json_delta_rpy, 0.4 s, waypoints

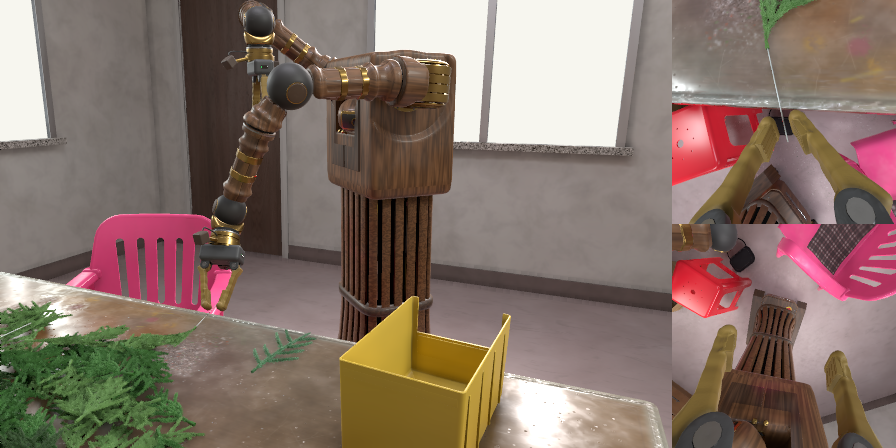R 365 5 390, 0 0 -100, 0 -100 0, 100. L 537 275 11, 27 50 -82, 88 -48 0, 14. Camera 671 1305 417, -35 -91 -23, -93 36 1

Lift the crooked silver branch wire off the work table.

{"right": {"position": {"x": -0.1, "y": 0.0, "z": 0.0}}, "left": {"position": {"x": 0.5, "y": 0.3, "z": -4.7}, "rotation": {"roll": 0.0, "pitch": -0.1, "yaw": 0.0}}}
